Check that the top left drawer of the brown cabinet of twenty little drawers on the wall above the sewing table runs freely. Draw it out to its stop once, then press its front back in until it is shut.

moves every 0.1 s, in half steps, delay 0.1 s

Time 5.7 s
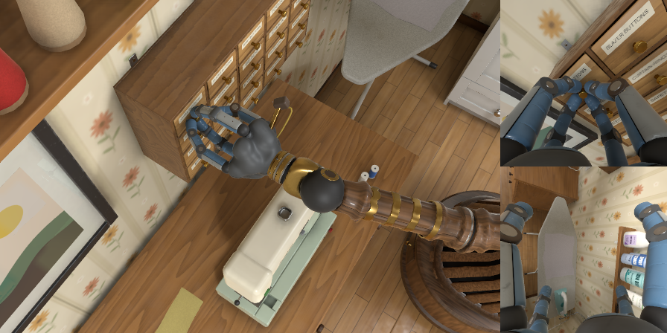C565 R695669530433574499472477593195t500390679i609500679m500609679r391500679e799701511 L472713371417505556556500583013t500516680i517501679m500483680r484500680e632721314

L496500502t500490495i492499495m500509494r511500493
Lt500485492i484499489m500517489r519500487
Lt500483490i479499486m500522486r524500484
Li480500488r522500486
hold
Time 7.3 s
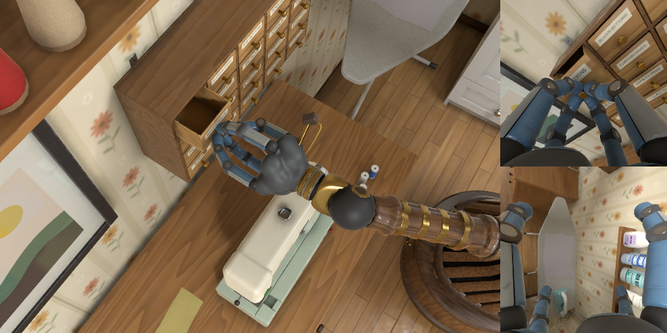C565 R695669530433574498472477593195t500390679i609500679m500609679r391500679e799701511 L487713361417506556556500583010t500514678i516500678m500484678r486500679e649730314

L525498479
L519498485
L514500488
L509500491
L505498493
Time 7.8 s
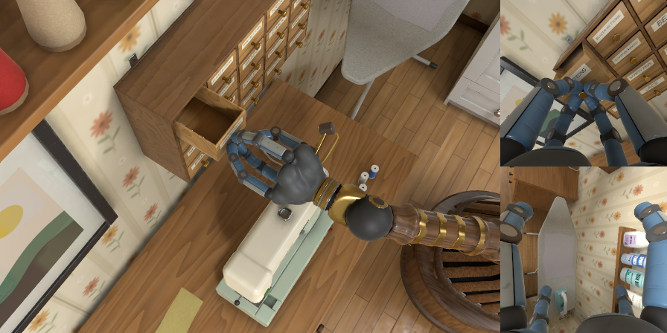C565 R695669531433574498472477593195t500390679i609500679m500609679r391500679e799701511 L492713358417505556556500583010t500514678i516500678m500484678r486500679e653732314

L507498492
hold
hold
L506498494t500489494i484500491m500516491r517500490
L503498496t500496498i495500497m500506497r506500497
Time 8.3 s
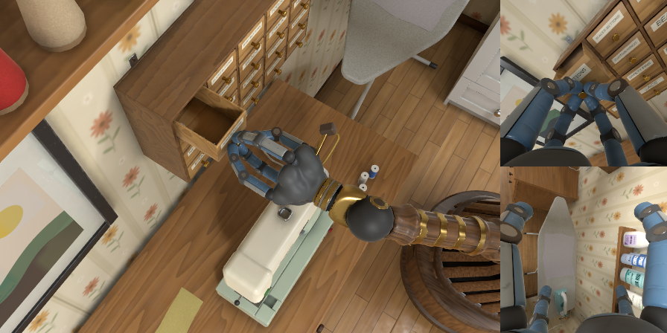C565 R695669531433574498472477593195t500390679i609500679m500609679r391500679e799701511 L492713358417506556556500583010t500514678i516500678m500484678r486500679e653732314

L501498497t500501500i501500500m500499500r499500500
L497500499t500501500i501500500m500499500r499500500
L492500502t500501499i502500499m500498499r499500499
L486500508t500502499i502500499m500498499r498500499
L477498512t500506500i506500500m500494500r493500500
